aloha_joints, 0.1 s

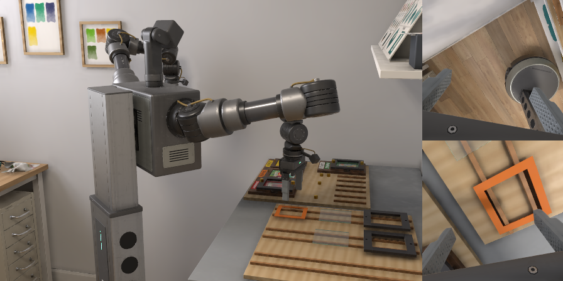R joints 114 53 -120 133 -72 3 49, 392 -338 79, 1 0 -100, -88 -47 -1, 110. L joints -10 125 10 116 -71 29 127, 376 514 231, 0 0 -100, 0 -100 0, 110. Torso joints 720. Base. Camera -674 -1569 650, 50 83 -23, 85 -52 -1
[-0.181, 2.183, 0.169, 2.026, -1.236, 0.512, 2.224, 1.00, 1.988, 0.923, -2.097, 2.329, -1.263, 0.048, 0.856, 1.00, 0.720, 0.000, 0.000, 0.000]

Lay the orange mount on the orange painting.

[-0.187, 2.184, 0.170, 2.021, -1.234, 0.511, 2.222, 1.00, 1.973, 1.021, -2.127, 2.365, -1.277, 0.004, 0.592, 1.00, 0.720, 0.000, 0.000, 0.000]
